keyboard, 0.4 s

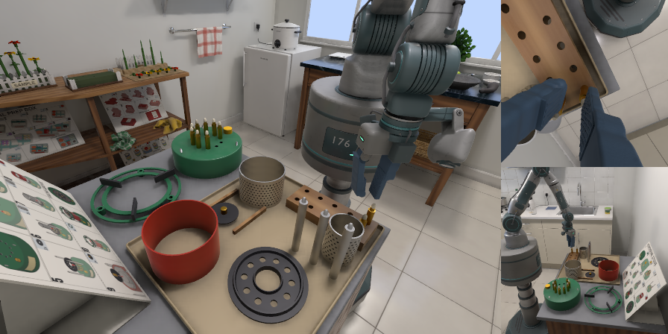R 268 340 418, -1 100 1, 100 1 5, 22. Base. Camera 454, 1 56 83, 100 -2 0

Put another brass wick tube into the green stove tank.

> d12 f2 s11 e1
